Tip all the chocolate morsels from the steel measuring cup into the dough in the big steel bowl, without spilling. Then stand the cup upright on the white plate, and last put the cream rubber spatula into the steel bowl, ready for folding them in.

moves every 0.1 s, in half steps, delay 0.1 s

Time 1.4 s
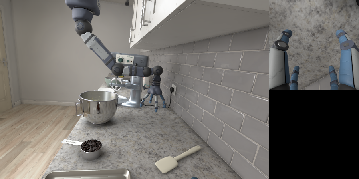C513 R541579480500600500599500510150t500414647i586500647m500586647r414500647e474520483

hold
R496498490500498500500t500504500i496500500m500496500r504500500
R488496471500496500500t500507500i493500500m500493500r507500500
R476494447500492500500t500510500i491500500m500491500r509500500
R466494428500488500500t500510500i490500500m500490500r510500500
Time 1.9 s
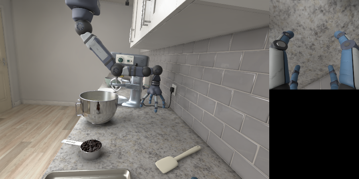C513 R539578476500600500599500513144t500420647i580500647m500580647r420500647e473521482

R458492412500486500500t500508500i490500500m500490500r510500500
R450488398499486502500t500506500i490500500m500490500r510500500
R445488390499486502500t500505500i489500500m500489500r511500500
R443488389500486500500t500506500i491500500m500491500r509500500
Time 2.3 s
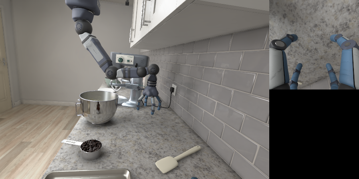C513 R529576456500600500597500523121t500431647i567500647m500567647r433500647e466525474

R440490392500486500500t500507500i496500500m500496500r504500500
R438490391497486501500t500503500i500500499m500500499r500500499
R435492392497486501500t500506500i485500499m500485499r515500499
R433492394499486502500t500498500i499500500m500499500r501500500
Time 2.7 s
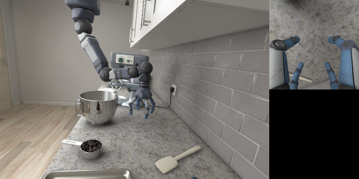C513 R516573432500600500594500533108t500437647i561500647m500561647r439500647e459528464

R431494397499486502500t500500499
R431494397500488500500t500504500i498500500m500498500r502500500
R426498399500488500500t500503500i502500500m500502500r498500500
R424500399497488501500
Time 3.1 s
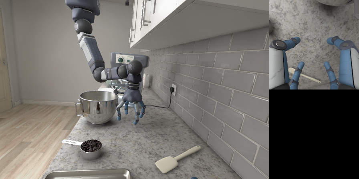C513 R500572409500600501591499542100t500440647i556500647m500556647r444500647e453528453

R423504402497486501500i504500500m500504500r496500500
R420504404499486502500
R419508407500488500500
R420510414498488499500
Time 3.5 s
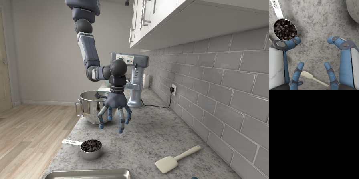C513 R482573388500600501586500551103t500440647i560500647m500560647r440500647e446525443

R428510426497490501500
R441510438497490501500
R456508454
R469506470500496500500
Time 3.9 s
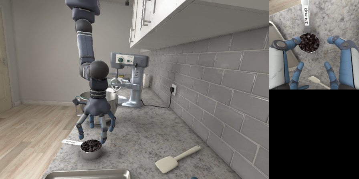C513 R468575373500600500582500558103t500440647i560500647m500560647r440500647e440521434

R485504483
R494500493
hold
hold
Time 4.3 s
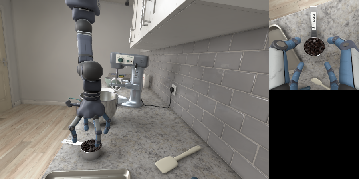C513 R464576370500600500581500559104t500440647i560500647m500560647r440500647e438520431

R502504501
R502514501500498500500t500504500i497500500m500497500r503500500
R504528501i495500500m500495500r505500500
R502542501t500514499i479500498m500479498r521500498
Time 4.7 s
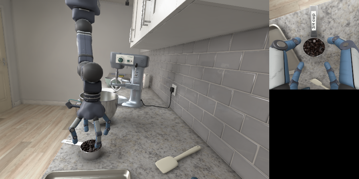C513 R465578370500600500580500560100t500442647i559500647m500559647r441500647e438520431

R502550501t500501500i499500500m500499500r501500500
R500550500t500498500i503500500m500503500r497500500
R503544499
R501532498
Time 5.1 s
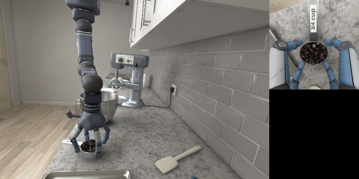C513 R465588370500600501580500560092t500446647i553500647m500553647r447500647e439520431

R500522500
hold
R500504500
hold
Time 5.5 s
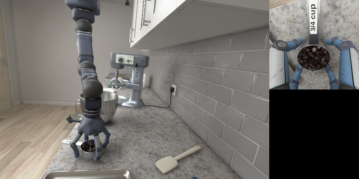C513 R465592370500600500580500560094t500445647i555500647m500555647r445500647e439519431

hold
Rt500502500i498500500m500498500r502500500
Rt500505500i495500500m500495500r505500500
hold
Rt500505500i495500500m500495500r505500500
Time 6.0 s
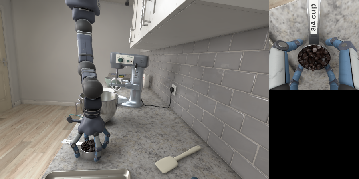C513 R465592370500600500580500560088t500448647i552500647m500552647r448500647e439519430

Rt500505500i495500500m500495500r505500500
Rt500505500i495500500m500495500r505500500
Rt500505500i495500500m500495500r505500500
Rt500505500i495500500m500495500r505500500
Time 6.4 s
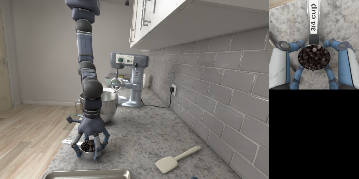C513 R465592370500600500580500560077t500454647i547500647m500546647r454500647e439519430

Rt500500499i499500500m500499500r505500500
Rt500506499i492500499m500492499r508500499
Rt500512497i483500496m500483496r516500496
Rt500518495i475500493m500476493r523500493
R500498500
R500486500t500516496i477500494
R499476497r522499494
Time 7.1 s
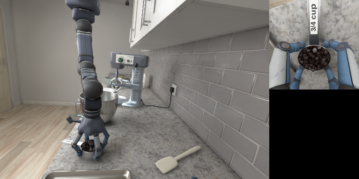C513 R465592370500600500580500560071t500457646i544500646m500544646r457501646e439519430

R499472497500498500500
R500474500
R500484500
hold
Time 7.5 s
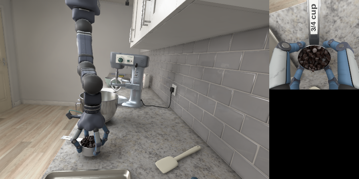C513 R465587370500600500580500560071t500456646i544500646m500544646r457500646e438520431

hold
hold
R503492497500498500500
R516466491498486499500
R539424483496466499500
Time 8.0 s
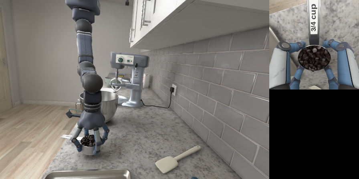C513 R465586370500600500579500561071t500456646i544500646m500544646r457500646e438519431

R558384478494446498500
R568358480494434500500
R566358490494432500500t500517496i476500494m500476494r523500494
R554380500494444500500
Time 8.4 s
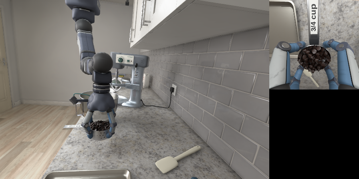C513 R476564366502600496553502585071t500456646i544500646m500544646r457500646e445512427

R533424504496464499500
R514468503500484500500
hold
hold
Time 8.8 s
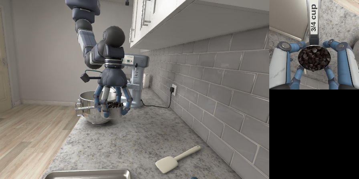C513 R484546366503600494526505597071t500457646i544500646m500544646r457501646e450505424

hold
hold
B497499500
B489497500
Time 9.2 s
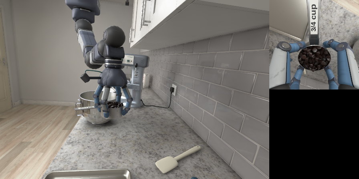C513 R484546366503600494526505597071t500457646i544500646m500544646r457501646e450505424

B477495500
B465492500
B454490500
B446488500
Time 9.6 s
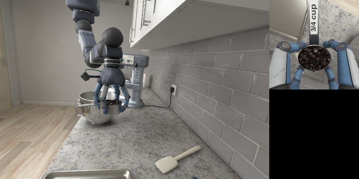C513 R481546374503600494526505596071t500457646i544500646m500544646r456501646e447505433

B441487500
B439486500
B438486500
B440486500
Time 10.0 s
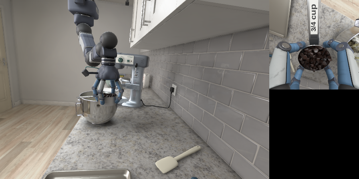C513 R473546399503600494526505596071t500457646i544500646m500544646r457501646e439505457

B444487500
B451489500
B460491500
B471493500
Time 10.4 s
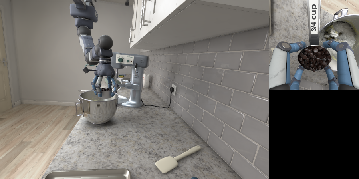C513 R465546423503600494526505596071t500457646i544500646m500544646r457501646e431505481

B483496500
hold
hold
hold
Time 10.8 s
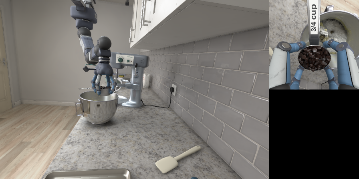C513 R462546431503600494526505596071t500457646i544500646m500544646r457501646e428505489

hold
hold
hold
hold
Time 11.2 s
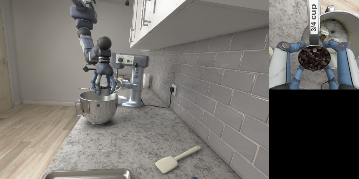C513 R462546430503600494526505596071t500457646i544500646m500544646r457501646e428505489

R501500498494500498500
R501500498490500494500
R501502498485500490500
R501502496479500487500
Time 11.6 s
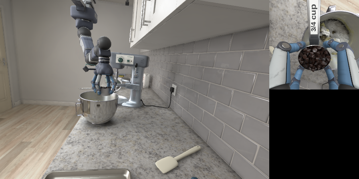C513 R462546430505599490526508596071t500457646i544500646m500544646r457501646e427508490

R501504496474500485500
R501504498471500482500
R500504500471500482500
R500504500469500481500
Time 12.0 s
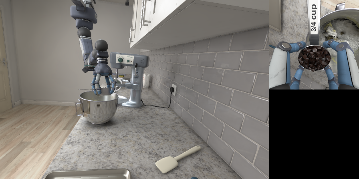C513 R463547429516595472528523593071t500457646i544500646m500544646r457501646e423518498

R500506500469500481500
R499506502469500481500
R500504500468500483500
R500504500470500484500
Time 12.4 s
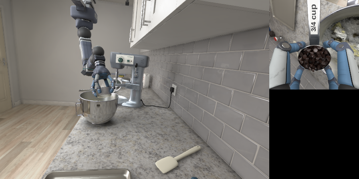C513 R463548429529582451532540586071t500457646i544500647m500544647r457501646e416529509

R497502501471500482500
R499502504472500483500
R498502506472500483500
R499498504472500483500
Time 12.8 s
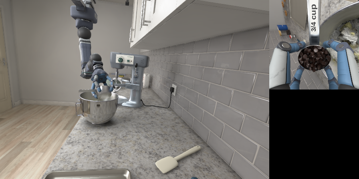C513 R463548428538566435538553576071t500457646i544500647m500544647r457501646e409537521

R496498505474502485500
R496498505474500485500
R497498507472500484500
R495496507472500483500
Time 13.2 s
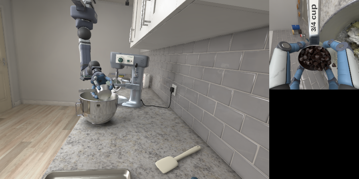C513 R463547429544546423545563564071t500457646i544500647m500544647r457501646e403541532

R498492506472500483500
R494490504474500485500
R495486507474500485500
R494482509472500483500
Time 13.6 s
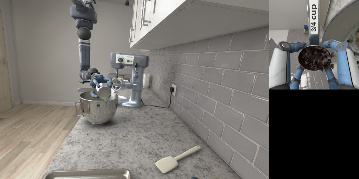C513 R462545430549524416553569550071t500457646i544501647m500544647r457501646e399543540

R496480509472500483500
R494476509474500485500
R494472509474500485500
R494468510474500485500
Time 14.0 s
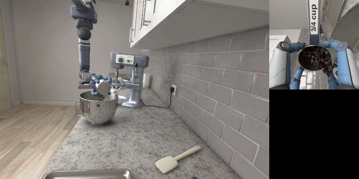C513 R461540432550501414561571536071t500457646i544501647m500544647r457501646e396544544

R495466513474500483500
R493468512474500483500
R494472510477500487500
R494478509480500490500
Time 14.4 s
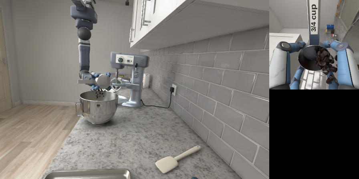C513 R459533435549478416569569522071t500457646i544500647m500544647r457501646e395544546

R495484507488500493500
R496488505493500495500
hold
R500498500498500499500
